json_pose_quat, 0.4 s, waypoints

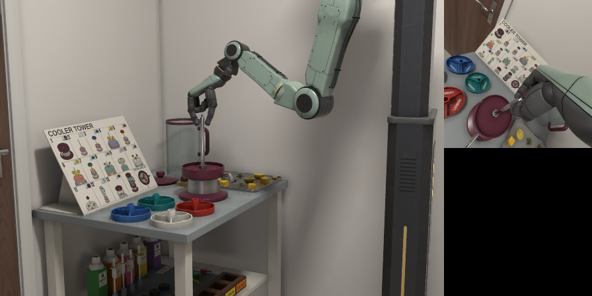R 584 -120 270, -1 0 -100, 99 12 -1, 7, tips 19 38 149, 21 75 150, 9 53 84, -13 50 76. Camera -238 1842 548, 35 -92 -17, -93 -36 -1
{"arm": {"position": [0.584, -0.120, 0.270], "rotation": [0.002, -0.664, -0.747, 0.004], "gripper": 0.007, "thumb": [0.019, 0.038, 0.149], "index": [0.021, 0.075, 0.150], "middle": [0.009, 0.053, 0.084], "ring": [-0.013, 0.050, 0.076]}}

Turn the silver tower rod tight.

{"arm": {"rotation": [0.005, -0.384, -0.923, 0.001], "thumb": [0.019, 0.037, 0.149], "middle": [0.008, 0.053, 0.089], "ring": [-0.013, 0.048, 0.079]}}
